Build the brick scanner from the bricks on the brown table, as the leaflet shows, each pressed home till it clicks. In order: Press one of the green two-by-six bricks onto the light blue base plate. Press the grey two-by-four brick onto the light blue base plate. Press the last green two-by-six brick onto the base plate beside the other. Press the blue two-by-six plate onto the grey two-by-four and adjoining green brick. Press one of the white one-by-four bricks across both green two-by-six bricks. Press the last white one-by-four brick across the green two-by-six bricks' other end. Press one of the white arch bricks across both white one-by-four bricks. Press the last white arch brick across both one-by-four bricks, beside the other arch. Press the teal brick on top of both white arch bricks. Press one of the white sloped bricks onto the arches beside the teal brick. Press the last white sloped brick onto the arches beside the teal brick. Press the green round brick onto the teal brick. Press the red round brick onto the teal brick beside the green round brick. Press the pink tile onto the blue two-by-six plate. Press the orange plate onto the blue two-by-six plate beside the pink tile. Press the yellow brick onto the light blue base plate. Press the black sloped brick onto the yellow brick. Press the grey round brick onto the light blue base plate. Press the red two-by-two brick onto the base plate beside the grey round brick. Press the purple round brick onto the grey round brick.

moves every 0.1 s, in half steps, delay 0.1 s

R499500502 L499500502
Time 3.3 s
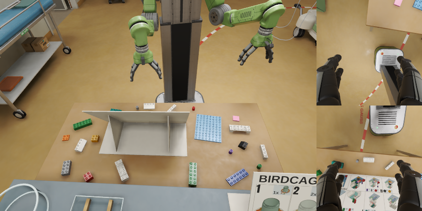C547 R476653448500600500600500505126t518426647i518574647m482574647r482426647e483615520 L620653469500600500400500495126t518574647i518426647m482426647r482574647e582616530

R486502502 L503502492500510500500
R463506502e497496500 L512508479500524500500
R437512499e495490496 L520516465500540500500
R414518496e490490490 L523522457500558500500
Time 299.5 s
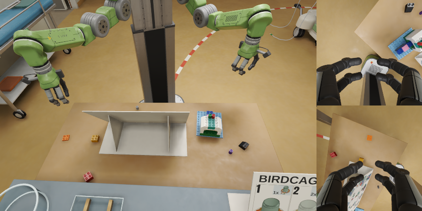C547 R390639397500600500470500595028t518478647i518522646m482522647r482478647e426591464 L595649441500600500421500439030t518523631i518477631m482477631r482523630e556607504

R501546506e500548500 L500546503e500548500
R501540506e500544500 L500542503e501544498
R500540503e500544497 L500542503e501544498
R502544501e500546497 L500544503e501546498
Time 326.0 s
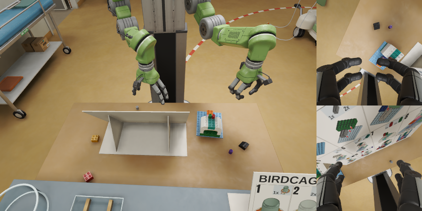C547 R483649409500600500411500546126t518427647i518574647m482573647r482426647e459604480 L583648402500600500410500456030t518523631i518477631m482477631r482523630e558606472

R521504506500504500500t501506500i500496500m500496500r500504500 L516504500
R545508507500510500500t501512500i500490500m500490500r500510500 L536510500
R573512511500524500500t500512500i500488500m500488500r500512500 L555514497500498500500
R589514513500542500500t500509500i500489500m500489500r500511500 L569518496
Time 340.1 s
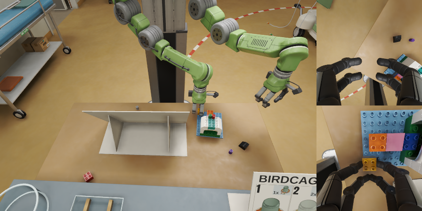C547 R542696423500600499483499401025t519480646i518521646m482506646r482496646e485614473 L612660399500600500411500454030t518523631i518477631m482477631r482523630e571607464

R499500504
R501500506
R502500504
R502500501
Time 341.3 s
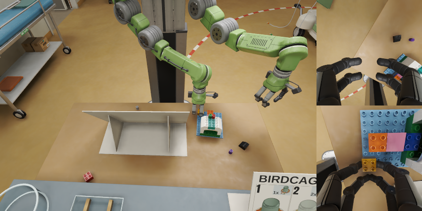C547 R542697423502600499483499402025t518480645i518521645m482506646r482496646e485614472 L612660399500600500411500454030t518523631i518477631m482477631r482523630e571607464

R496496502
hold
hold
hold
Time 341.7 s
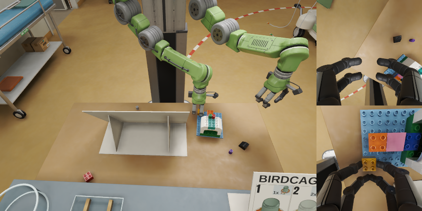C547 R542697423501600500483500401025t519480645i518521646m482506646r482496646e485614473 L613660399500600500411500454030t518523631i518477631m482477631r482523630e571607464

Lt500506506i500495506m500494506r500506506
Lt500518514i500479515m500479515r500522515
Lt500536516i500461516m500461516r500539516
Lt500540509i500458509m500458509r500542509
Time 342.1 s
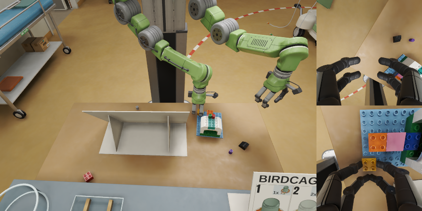C547 R541697423501600499483500401025t519480645i518521646m482506646r482496646e485614473 L612660399500600500411500454046t518531638i518469638m482469638r482531638e571607464

Lt500525502i500472501m500472501
Rr500532478 Lt500515498i500487498m500487498r500513498
Rm500472481r500531478 Lr500504499
Ri500467484r500530478
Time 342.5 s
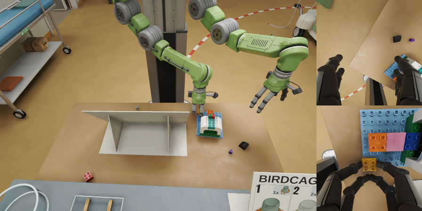C547 R542697423500600499483500401025t519480645i518521646m482506646r482496646e485614473 L612660399500600500411500454126t518570648i518427647m482428647r482573647e571607464

Rt500518493i500474489m500480486r500523485 Lt500496500i500502500m500503500r500497500
R499496502t500506498i500491497m500495496r500505496 Lt500487500i500508500m500509500r500491500
Rt500499500i500501500m500504500r500495501 L497500500t500488500i500512500m500512500r500488500
Rt500499500i500501500m500504501r500494501 L486510492500498500500t500491500i500511500m500511500r500489500
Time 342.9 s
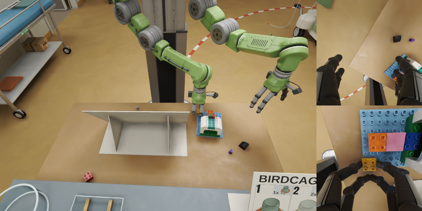C547 R542697423500600500483500401026t519479646i518521646m482507645r482496645e485614473 L612660399500600500411500454122t518567647i518430647m482431647r482569647e571607464

Rt500499500i500501500m500505501r500494501 L473522479500494500500t500495500i500511500m500511500r500489500
Rt500498500i500501500 L459534465500486500500t500496500i500511500m500511500r500489500
Rt500494500i500505500m500507500r500493500 L450544456500478500500t500496500i500511500m500511500r500489500
Rt500488500i500511500m500517501r500484500 L439554448500472500500t500494500i500511500m500511500r500489500
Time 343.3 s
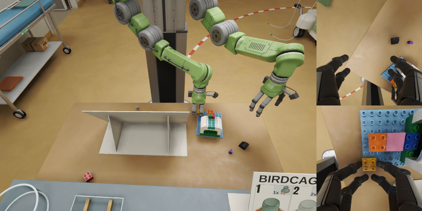C547 R542696423500600499483499401031t519477646i518524646m482512646r482490646e485614473 L608664395500600500414500450096t518557647i518445647m482446647r482555647e569609461

Rt500491500i500509500m500518501r500480500 L433560440498470499500t500493500i500511500m500512500r500489500
R498498503t500496500i500504500 L431562439498468499500t500492500i500510500m500505500r500496500
R498496503t500502500i500499500m500506500r500492500 L433562443498470499500t500492500i500504500m500505500r500495500
R499494502t500503500i500497500 L444554451497476500500t500491500i500503500r500496500
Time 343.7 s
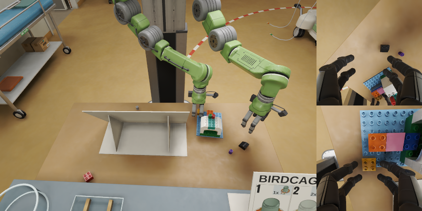C547 R542696423501600499483499401050t519466646i518533646m482529647r482472646e485614473 L595677382500600501426501433075t518549647i518458647m482458647r482543647e566611454

R499490502t500503500 L456546463497482500500t500502500i500503500m500503500r500497500
R496472502m500499500 L470536477t500497500i500512499m500511499r500489499
R487454500500502500500r500501500 L484526488t500496500i500501500m500501500r500499500
R462440496500516500500 L492512497t500494499i500505499m500506499r500494499
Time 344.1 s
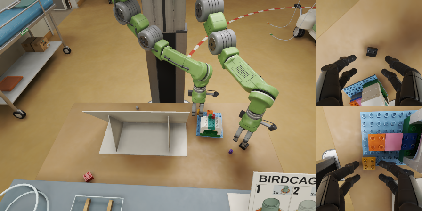C547 R541694423501600499483499401045t519470646i518530646m482531647r482469646e484614473 L586687374500600501436501423065t518545647i518463647m482463647r482538647e564611446

R436434491500532500500 L496504502i500495500m500496500r500504500
R409436487502550501500 Lm500496500
R391440483502562501500
R384444480502568501500
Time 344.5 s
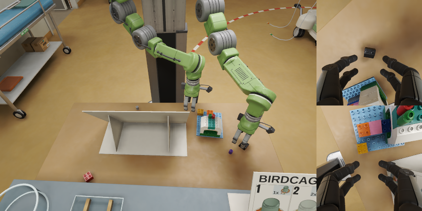C547 R530681421501600499463500407044t519470646i518530646m482530647r482470646e476615477 L585690373500600500436500424059t518539646i518463647m482463646r482537646e564611446

R386448480502566501500
R400456482502556501500
R417468486502542504500
R441486492502524504500
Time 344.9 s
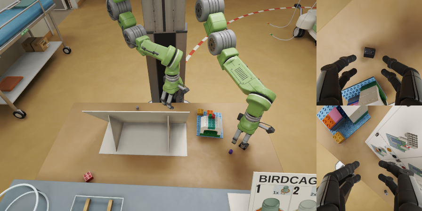C547 R507670416502600499426501432044t519470646i518530646m482530647r482470646e465615481 L585690373500600500435500424061t518538646i518462647m482461646r482539646e564611446

R461500495500510503500
R480506500
R492502501
hold
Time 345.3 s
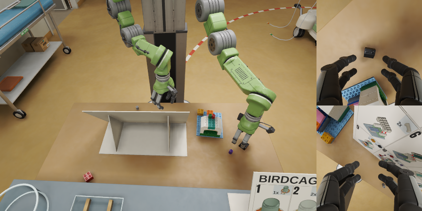C547 R499669415500600500419500441044t519470646i518530646m482530647r482470646e462615482 L585690373500600500436500424061t518538646i518462647m482461646r482539646e564611446

hold
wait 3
L496496502
hold
hold
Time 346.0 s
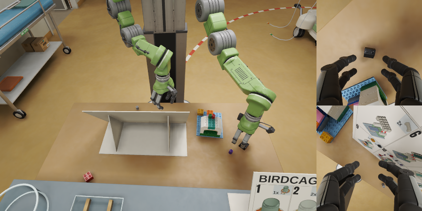C547 R499669415500600500419500441044t519470646i518530646m482530647r482470646e462615482 L585689373500600500436500424061t518538646i518462647m482461646r482539646e564611446

hold
L502506501500510500500t500495500i500505500m500505500r500495500
L503514502500520500500
L503524502500522500500t500495500i500505500m500505500r500495500
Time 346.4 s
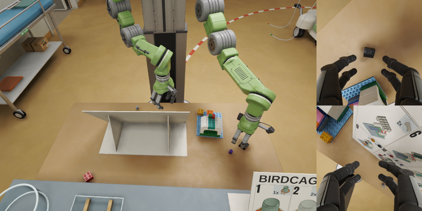C547 R499669415500600500419500441044t519470646i518530646m482530647r482470646e462615482 L585690373500600500434500425059t518537646i518462647m482462646r482538647e564611446

L502532504498516499500t500496500i500505500m500505500r500495500
L499528502498508499500t500496500i500505500m500505500r500495500
L498522503t500496500i500505500m500505500r500495500
L499510502t500496500i500505500m500505500r500495500
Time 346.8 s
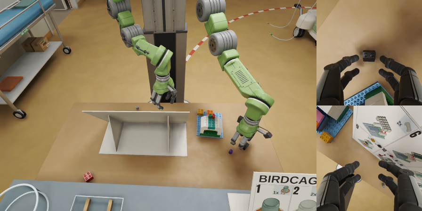C547 R499669415500600500419500441044t519470646i518530646m482530647r482470646e462615482 L585696373500600500425500433047t518531646i518469647m482468647r482532647e565611444

Lt500496500i500505500m500505500r500495500
Lt500496500i500505500m500505500r500495500
Lt500496500i500505500m500505500r500495500
Lt500496500i500505500m500505500r500495500
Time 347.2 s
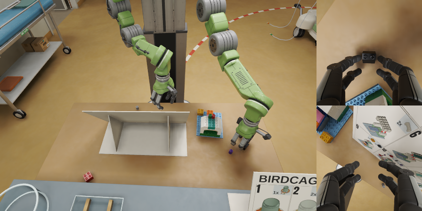C547 R499669415500600500419500441044t519470646i518530646m482530647r482470646e462615482 L585697373500600500425500433036t518526646i518475647m482474647r482526647e565611444

Lt500496500i500505500m500505500r500495500
Lt500496500i500505500m500505500r500495500
Lt500501500i500500499m500505500r500495500
Li500500499m500505500r500495500
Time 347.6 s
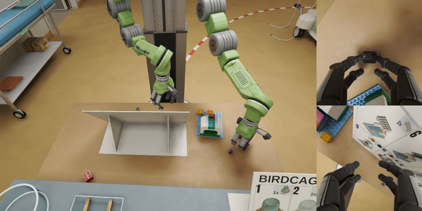C547 R499669415500600500419500441044t519470646i518530646m482530647r482470646e462615482 L585697373500600500425500433029t518523647i518478647m482480647r482520647e565611444

Lm500505500r500495500
Lm500505500r500495500
Lm500505500r500495500
Lm500505500r500495500
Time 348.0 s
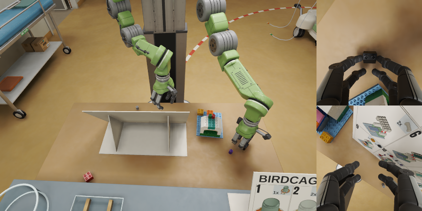C547 R499669415500600500419500441044t519470646i518530646m482530647r482470646e462615482 L585698373500600500425500433031t518524647i518478646m482486647r482514647e565611444

Lm500505500r500495500
Lm500505500r500495500
Lm500505500r500495500
Lt500495499i500507498m500506497r500493497
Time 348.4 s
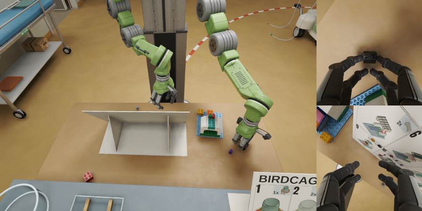C547 R499669415500600500419500441044t519470646i518530646m482530647r482470646e462615482 L585697373500600500425500433031t518524647i518478646m482492647r482508647e565611444

Lt500485495i500520493m500518490r500482490
Lt500477491i500531486m500529481r500471481
Lt500476490i500533484m500530480r500470480
hold
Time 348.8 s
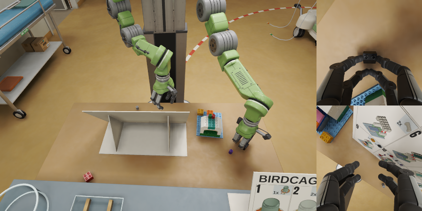C547 R499669415500600500419500441044t519470646i518530646m482530647r482470646e462615482 L585698373500600500425500433026t518522646i518480646m482495645r482505645e565611444

hold
L498478506
L497458510500502500500
L496446538500508500500
L494448569500516500500
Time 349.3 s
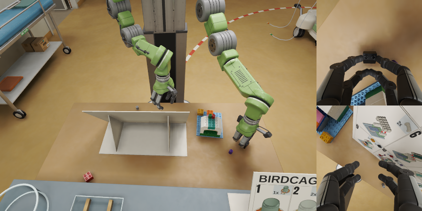C547 R499669414500600500419500441044t519470646i518530646m482530647r482470646e462615482 L585694374500600500425500434025t518521646i518480646m482495645r482505645e564612446

L490462604500530500500
L485474623500546500500
L470484629503554500500
L454488624503556500500
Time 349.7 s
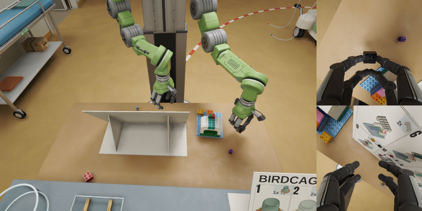C547 R499669415500600500419500441044t519470646i518530646m482530647r482470646e462615482 L583685392500600499413500450025t518521646i518480646m482495645r482505645e559619467

L429490607503556500500
L407490593503556500500
L391490575503556500500
L388496559502552501500
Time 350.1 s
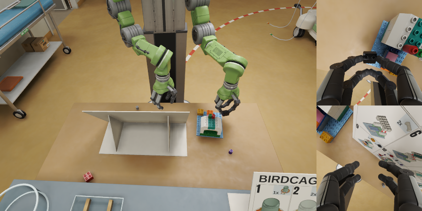C547 R498669415500600500419500441044t519470646i518530646m482530647r482470646e462615482 L570683415501600499401501488025t518521646i518480646m482495645r482505645e551621490

L399508545502538501500
L419520536502522501500
L450530522500510503500
L477532510500504503500
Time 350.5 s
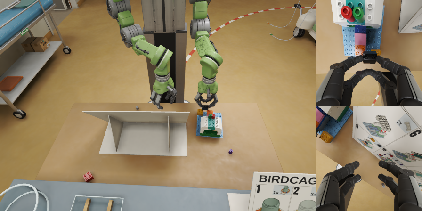C547 R498669415500600500419500441044t519470646i518530646m482530647r482470646e462615482 L549684424501600500401501516025t518521646i518480646m482495645r482505645e550621502

L493522502
hold
hold
hold
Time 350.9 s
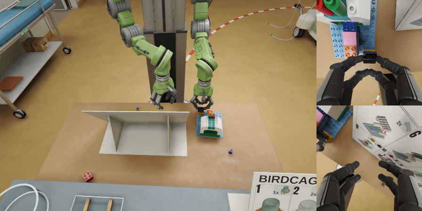C547 R498669415500600500419500441044t519470646i518530646m482530647r482470646e462615482 L547688425500600500402500518025t518521646i518480646m482495645r482505645e550622502

hold
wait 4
L500500503500500503500
L500502503499498504500
L500504503
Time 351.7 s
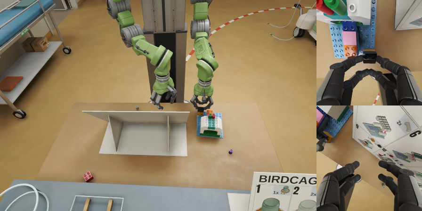C547 R498669415500600500419500441044t519470646i518530646m482530647r482470646e462615482 L547689426499600500402499517025t518521646i518480646m482495645r482505645e550622502

L500504503
L500506503
L499506504
L499504504
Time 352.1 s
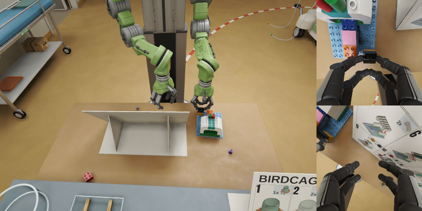C547 R498669415500600500419500441044t519470646i518530646m482530647r482470646e462615482 L547690426498600500401498517025t518521646i518480646m482495645r482505645e550622503

L499502504
L500500503
L502500501
L501500498
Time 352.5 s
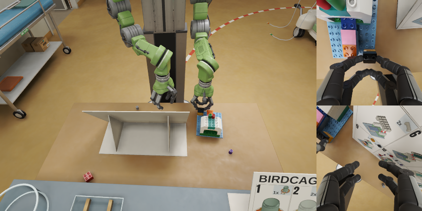C547 R498669415500600500419500441044t519470646i518530646m482530647r482470646e462615482 L547690426498600499401498517025t518521646i518480646m482495645r482505645e550622503

L497500498
hold
L496500505
hold
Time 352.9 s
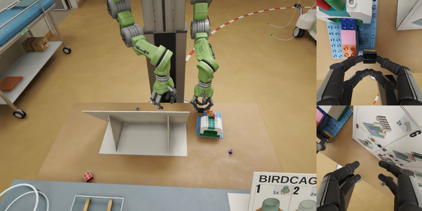C547 R498669415500600500419500441044t519470646i518530646m482530647r482470646e462615482 L547691426498600499401498517025t518521646i518480646m482495645r482505645e550622503

L501500506
L502506504
L502512501
L500518500
